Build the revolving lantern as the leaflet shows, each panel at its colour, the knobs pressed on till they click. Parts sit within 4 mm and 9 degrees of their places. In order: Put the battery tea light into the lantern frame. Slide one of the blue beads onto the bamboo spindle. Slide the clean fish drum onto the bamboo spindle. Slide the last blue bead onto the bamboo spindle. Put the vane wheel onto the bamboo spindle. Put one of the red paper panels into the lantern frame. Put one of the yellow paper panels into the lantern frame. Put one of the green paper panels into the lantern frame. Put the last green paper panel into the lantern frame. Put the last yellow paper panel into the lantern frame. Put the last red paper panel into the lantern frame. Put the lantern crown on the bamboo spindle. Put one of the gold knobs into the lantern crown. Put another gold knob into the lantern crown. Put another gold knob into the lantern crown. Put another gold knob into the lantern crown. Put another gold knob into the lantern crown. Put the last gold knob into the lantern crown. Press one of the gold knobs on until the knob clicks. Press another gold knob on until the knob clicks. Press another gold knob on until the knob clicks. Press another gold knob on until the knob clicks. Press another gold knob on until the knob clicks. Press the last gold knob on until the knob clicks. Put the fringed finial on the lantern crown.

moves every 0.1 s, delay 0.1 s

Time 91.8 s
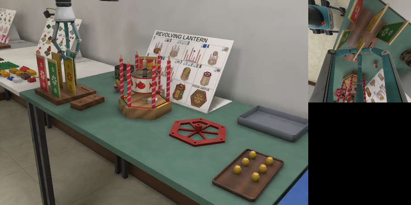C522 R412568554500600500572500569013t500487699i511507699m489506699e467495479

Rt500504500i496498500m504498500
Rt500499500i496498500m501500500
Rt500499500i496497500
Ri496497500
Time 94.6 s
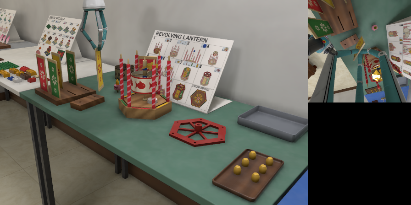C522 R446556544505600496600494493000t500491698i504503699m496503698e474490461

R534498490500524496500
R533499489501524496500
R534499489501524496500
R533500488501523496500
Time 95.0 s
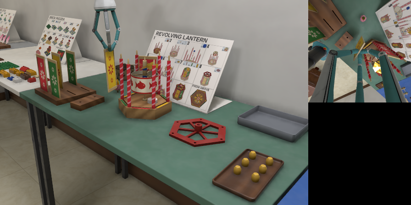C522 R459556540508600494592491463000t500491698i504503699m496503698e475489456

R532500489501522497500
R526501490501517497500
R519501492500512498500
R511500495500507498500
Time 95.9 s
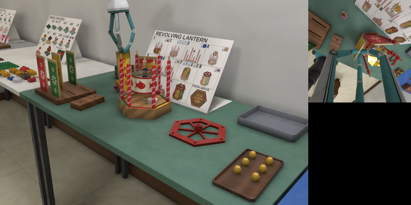C522 R472557535510599492578487439000t500491698i504503699m496503698e476490450

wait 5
R498498500
hold
hold
R502500496
R505501493
R507502492
R506502493500500501500
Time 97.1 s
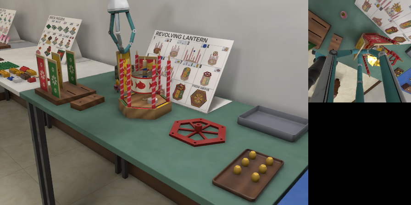C522 R472557535510599492578487439000t500491698i504503699m496503698e476490449

R504501495
hold
hold
hold
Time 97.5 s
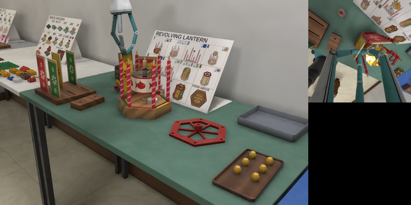C522 R474558533509599492578488439000t500491698i504503699m496503698e476491447

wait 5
R500500499
R501501499
hold
hold
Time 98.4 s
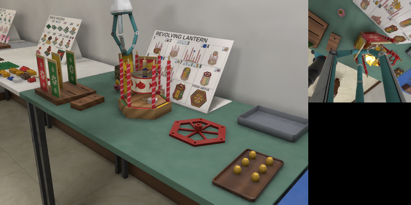C522 R475558533509599492578488439000t500491698i504503699m496503698e476491447

R499500500
R498502500
R499503499
R499503499
R499502499
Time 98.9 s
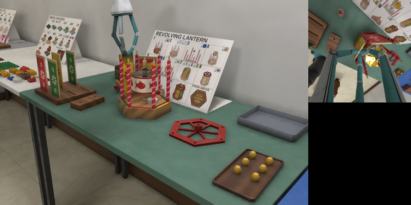C522 R475559533509599492578488439000t500491698i504503699m496503698e476491447

hold
hold
hold
hold
R501499497501501501500
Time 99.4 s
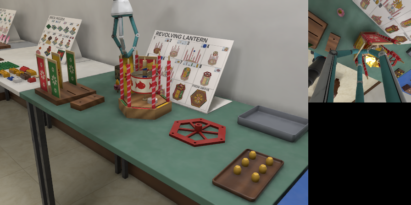C522 R475560533509599492578488439000t500491698i504503699m496503698e476492447

R504500495503501503500
R508501492504501505500
R509503491505500506500
R508505492504500505500
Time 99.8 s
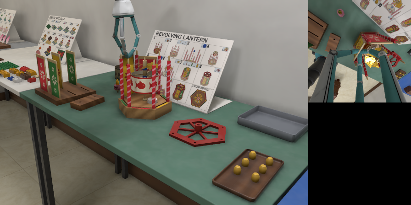C522 R476561532507600494578491438000t500491698i504503699m496503698e476492444

R505506495503500503500
hold
hold
R499499499
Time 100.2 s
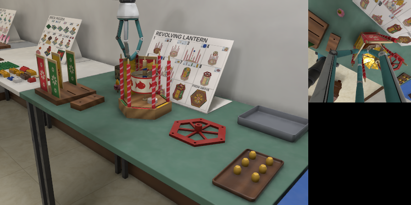C522 R478563530502600498578497438000t500491698i504503699m496503698e477493439

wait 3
Rt500514495i482489491m518489491
R498498499t500505498i494496497m506496497
Rt500499500i501500500m499500500
Rt500499500i501501500m499501500
R499498500t500499500i501501500m499501500
R499497500t500498500i502501500m498501500
R499492500t500494500i506503500m494503500
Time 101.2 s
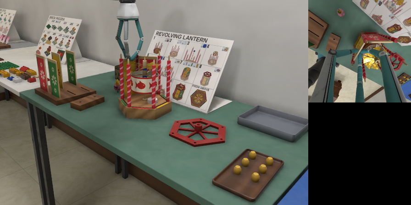C522 R478563530502600498578497438005t500488699i505505699m494505699e477493439

R498485500t500489500i512506500m489505500
R493477502500496501500t500492500
R486472504500491501500t500497501m494503501e500490504
R476474506500484501500m497501501
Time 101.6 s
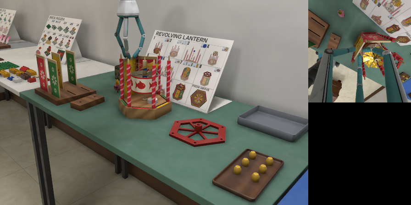C522 R478559530502600499579498438027t500478699i516510699m484510699e477492440

R467480507500480500500i501500500
R460488507500478500500
R456495506500477500500
R454499505500477501500
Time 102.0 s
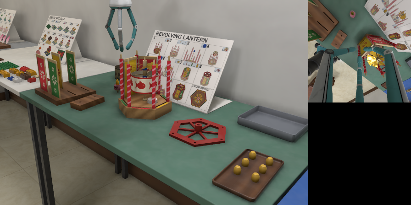C522 R469553533502600499589498455030t500479700i518511699m482511700e477489443

R453501505500476501500
R452502505500476501500
R452503504500476501500
R452503504500477501500
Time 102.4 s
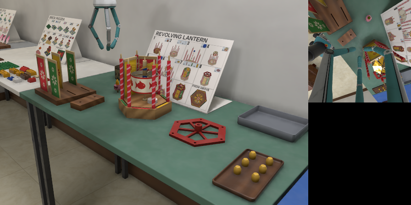C522 R456553535501600499597499477030t500479700i518511699m482511700e476489447

R452503504500477501500
R452504504500477501500e496497519
R452504504500476501500e495498521
R452504504500476500500
